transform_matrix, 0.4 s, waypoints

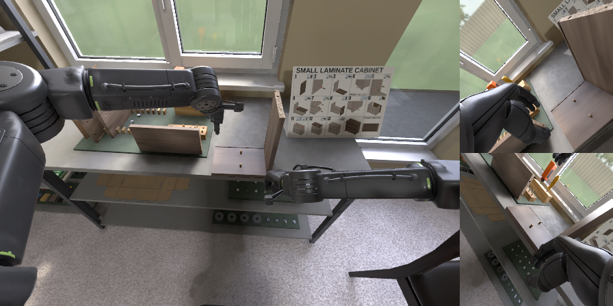R 472 -103 814, 0 0 -100, 95 30 0, 18, tips 12 24 104, 20 54 105, 5 55 105, -8 34 55, -18 33 50. L 602 73 966, 0 0 -100, -100 1 0, 39, tips 13 -14 104, 17 -65 105, 3 -65 105, -11 -67 102, -23 -67 92. Base. Head 4 47. Camera 134 5 1350, 68 5 -73, 7 -100 0
right matrix: -0.298 0.954 0.003 0.472 0.954 0.298 0.000 -0.103 -0.001 0.002 -1.000 0.814; gripper: 0.018; thumb: 0.012 0.024 0.104; index: 0.020 0.054 0.105; middle: 0.005 0.055 0.105; ring: -0.008 0.034 0.055; little: -0.018 0.033 0.050
left matrix: -0.015 -1.000 -0.003 0.602 -1.000 0.015 -0.001 0.073 0.001 0.003 -1.000 0.966; gripper: 0.039; thumb: 0.013 -0.014 0.104; index: 0.017 -0.065 0.105; middle: 0.003 -0.065 0.105; ring: -0.011 -0.067 0.102; little: -0.023 -0.067 0.092
base: 0.000 0.000 0.000
head: 0.070 0.820

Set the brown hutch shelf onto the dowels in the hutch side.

right matrix: -0.298 0.954 0.003 0.471 0.954 0.298 0.002 -0.104 0.001 0.004 -1.000 0.814; thumb: 0.012 0.025 0.104; little: -0.017 0.033 0.050
left matrix: -0.015 -1.000 -0.002 0.601 -1.000 0.015 0.001 0.071 -0.001 0.002 -1.000 0.966; index: 0.017 -0.066 0.105; ring: -0.011 -0.066 0.102; little: -0.023 -0.068 0.092
base: 0.007 0.019 0.000
